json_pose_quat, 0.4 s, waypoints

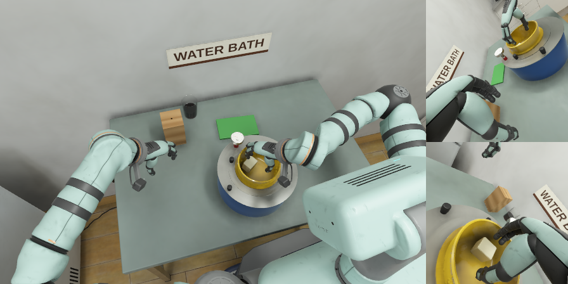R 393 -7 151, 2 2 -100, 89 46 3, 54, tips 13 6 104, 18 73 105, 3 72 105. L 454 257 202, 0 0 -100, -45 89 0, 56, tips 12 -5 105, 18 -73 105, 3 -73 105. Base. Camera 93 252 870, 49 -19 -85, -34 -94 1
{"right": {"position": [0.393, -0.007, 0.151], "rotation": [0.004, 0.518, 0.855, 0.015], "gripper": 0.054, "thumb": [0.013, 0.006, 0.104], "index": [0.018, 0.073, 0.105], "middle": [0.003, 0.072, 0.105]}, "left": {"position": [0.454, 0.257, 0.202], "rotation": [0.002, 0.233, -0.973, -0.001], "gripper": 0.056, "thumb": [0.012, -0.005, 0.105], "index": [0.018, -0.073, 0.105], "middle": [0.003, -0.073, 0.105]}, "base": [0.000, 0.000, 0.000]}

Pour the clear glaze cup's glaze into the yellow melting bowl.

{"right": {"position": [0.439, 0.002, 0.200], "rotation": [-0.048, 0.564, 0.819, 0.088], "gripper": 0.081, "thumb": [0.013, -0.007, 0.104], "index": [0.018, 0.087, 0.106], "middle": [0.003, 0.087, 0.105]}, "left": {"position": [0.453, 0.257, 0.202], "middle": [0.003, -0.074, 0.105]}}
